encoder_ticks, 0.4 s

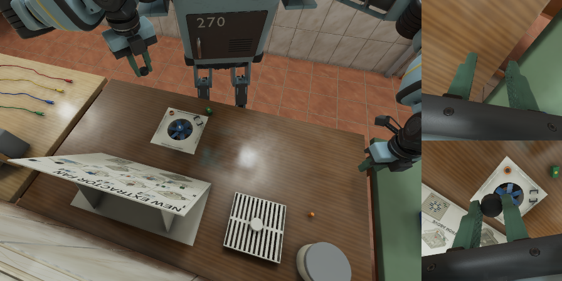R joints 107 60 -66 134 -73 108 -136, 319 -251 269, -1 -1 -100, -55 83 -1, 25. L joints 109 48 -110 70 98 -73 20, 565 409 72, 0 0 -100, 0 100 0, 36. Torso joints 477. Base. Camera 787 -61 668, -49 -1 -87, 3 100 -3
3265,2728,1292,3575,1221,3272,497,25,3286,2596,791,2841,3162,1217,2276,36,477,0,0,2048

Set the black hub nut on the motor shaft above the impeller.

3177,2600,1209,3494,1054,3212,387,0,3285,2596,791,2839,3162,1218,2275,36,478,0,0,2048
